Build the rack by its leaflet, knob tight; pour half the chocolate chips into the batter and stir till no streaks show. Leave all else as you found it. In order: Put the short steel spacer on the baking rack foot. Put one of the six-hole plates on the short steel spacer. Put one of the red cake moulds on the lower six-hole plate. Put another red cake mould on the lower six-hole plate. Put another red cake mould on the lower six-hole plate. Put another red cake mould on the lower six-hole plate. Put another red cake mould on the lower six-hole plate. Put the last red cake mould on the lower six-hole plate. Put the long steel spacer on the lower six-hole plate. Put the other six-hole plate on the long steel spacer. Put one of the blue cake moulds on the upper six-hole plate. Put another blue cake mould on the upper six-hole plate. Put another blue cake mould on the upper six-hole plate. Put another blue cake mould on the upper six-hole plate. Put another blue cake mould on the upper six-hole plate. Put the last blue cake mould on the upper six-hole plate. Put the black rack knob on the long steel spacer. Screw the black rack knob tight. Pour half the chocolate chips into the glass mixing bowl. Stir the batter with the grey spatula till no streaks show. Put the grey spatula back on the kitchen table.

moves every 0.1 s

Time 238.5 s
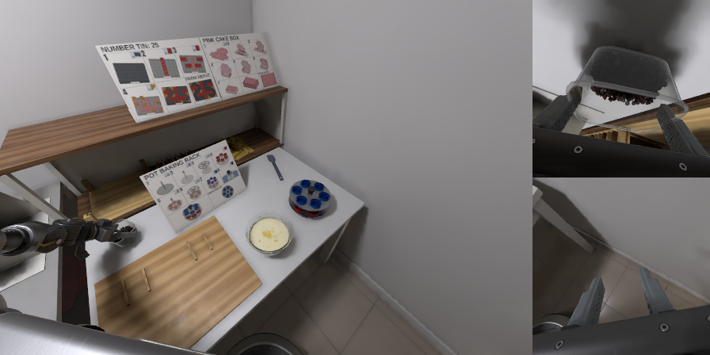C543 R692633281508583556599500485046e657551192 L346679359520583553407500536097e356573284 E509543

L506443499
L515442497500500499500
L528450497499497499500
L541462496497491499500
L552476496496487500500
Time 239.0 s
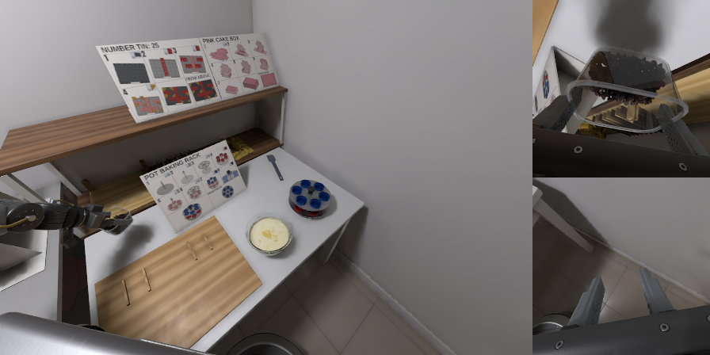C543 R692633281508582556599500485046e657551193 L355654358518583553405500531097e348558271 E509543

L558488495496487500500
L559496495497488500500
L560500494497488500500
L560501494497488500500e508501528
L560500494497488500500
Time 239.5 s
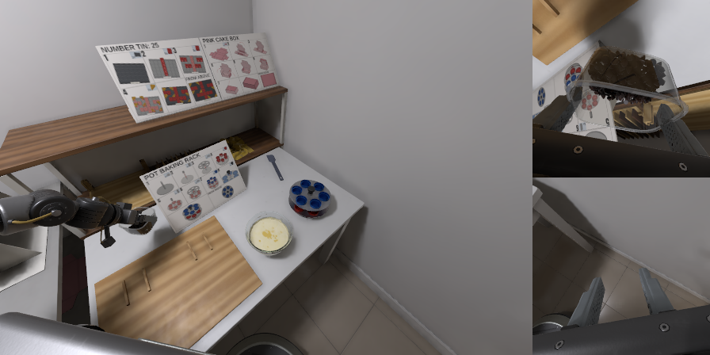C543 R692633281508582556599500485046e657551193 L383652355506586551400501510097e349558275 E509543

L560499495497488500500
L560501494496488500500
L560501494497489500500e531502558
L559501494497488500500
L560500494497488500500
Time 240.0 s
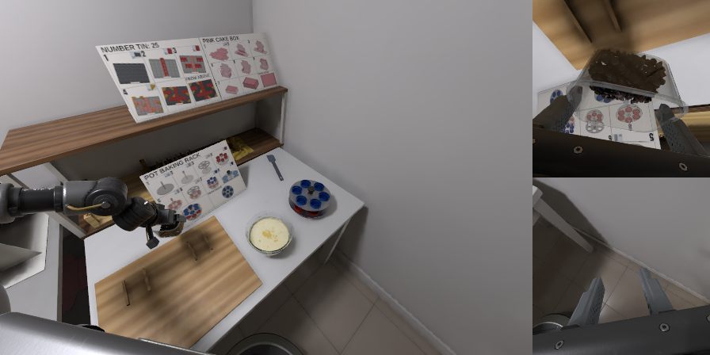C543 R692633281508583556599500485046e657551193 L412651352496588547401501490097e362559300 E509543

L560500494496488500500
L560500494496488500500
L561500494496487500500e585492563
L561500493497487499500e591485554
L560500493497487499500e593480543
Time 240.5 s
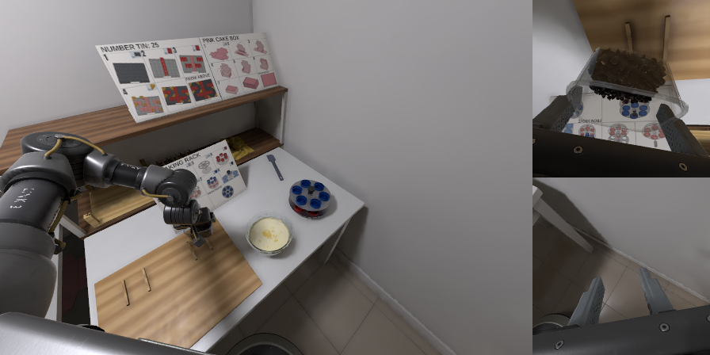C543 R692633281508583556599500485046e657551192 L441651350488591541405501470097e397557330 E509543

L560500492497488499500e591480532
L560500493496488499500e587482522
L560500493497488498500e582483512
L560500493497487498500e576489505
L560499493497488498500e568496500
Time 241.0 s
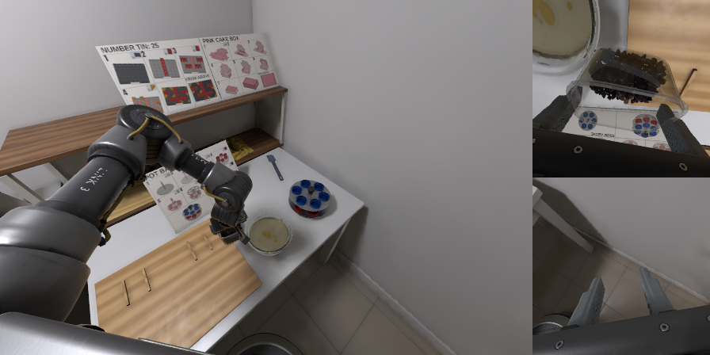C543 R692633281508582556599500485046e657551193 L470652347483593534413501451097e438550340 E509543

L561500492497488498500e563500495
L560500492497488498500e560496491
L560500493497488498500e558497488
L560499494497489498500e555500485
L560500493498489498500
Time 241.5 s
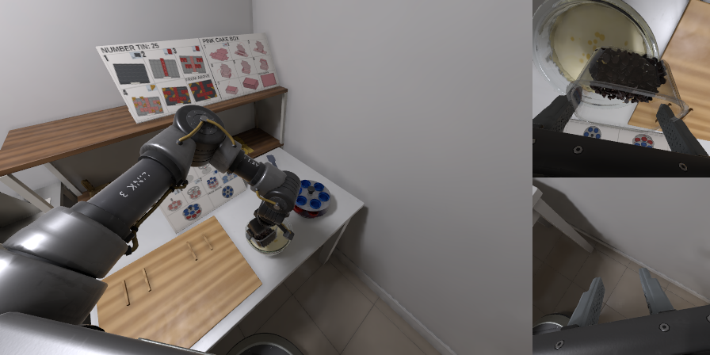C543 R692633281508582556599500485046e657551193 L499652343479595525425500434097e468549336 E509543

L553500494498490498500
L542499495498491498500
L526500497
L512499498500498499500
L502500500
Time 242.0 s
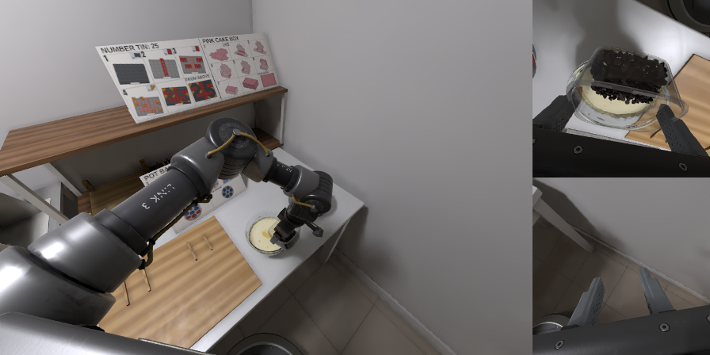C543 R692634281508583556599500485046e656551193 L517652341478596520433500426097e482552330 E509543

hold
hold
hold
hold
L500500499497500497500
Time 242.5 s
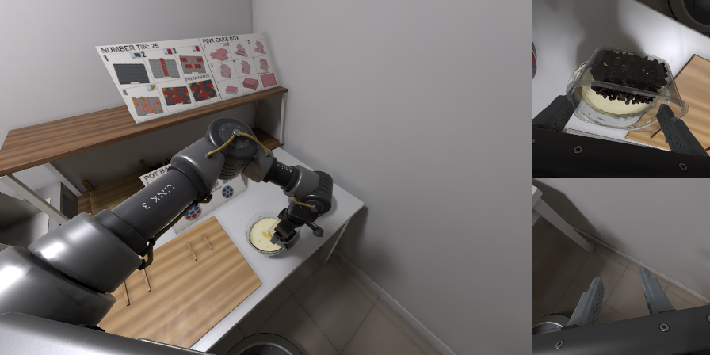C543 R692633281508582556599500485046e657551193 L517652341479596520433500426097e482552330 E509543

L500500499494500494500
L499500499490500489500
L499501499487500486500
L499501498485500484500
L500500498485500484500
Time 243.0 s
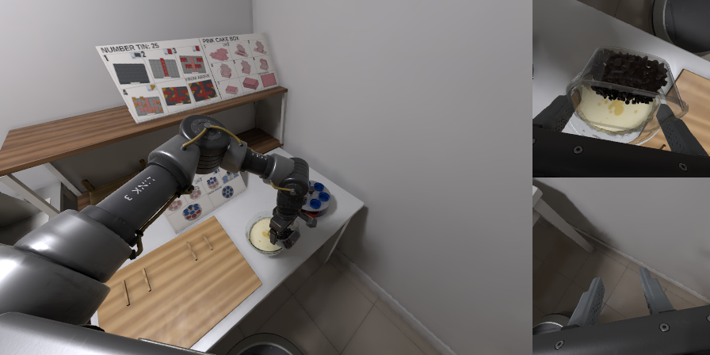C543 R692633281508582556599500485046e657551193 L517653341498600501433500426097e468553336 E509543

L500500499485500484500
L500500500485500484500
L500501501485499483500
L499500501486499483500
L498501501486500483500
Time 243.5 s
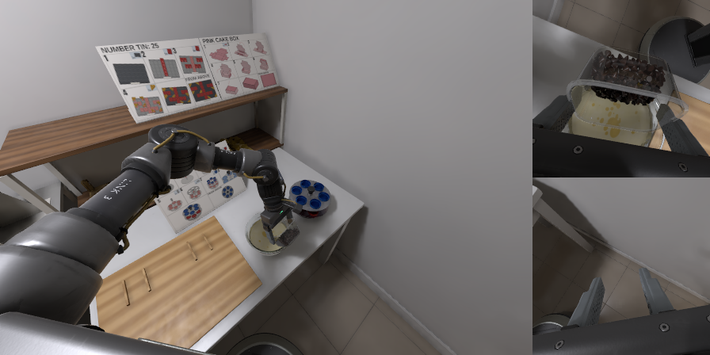C543 R692633281508582556599500485046e657551193 L517653341525594478433500425097e448560340 E509543

L498501501486500484500
L498502501485500484500
L498502502485500484500
L497502503485500484500
L497502503486500484500
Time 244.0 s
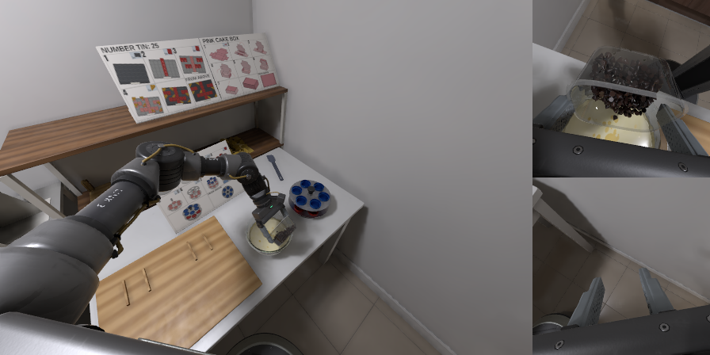C543 R692633281508582556599500485046e657551193 L516654342548576456433500426097e436570339 E509543

L497502502489500487500
L498501501492500491500
L499500500495499495500
hold
hold
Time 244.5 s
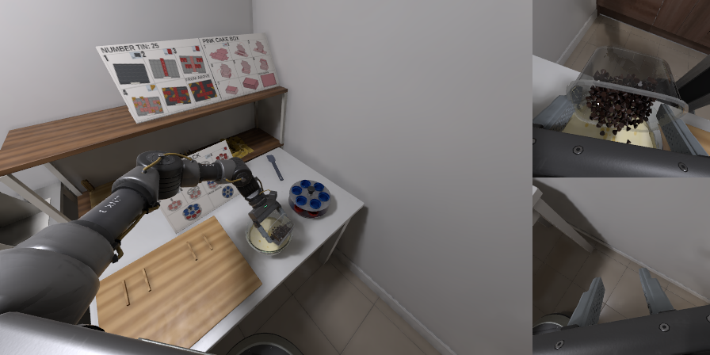C543 R692633281508582556599500485046e657551193 L516654342557565450434500425097e434576337 E509543

hold
hold
hold
hold
hold
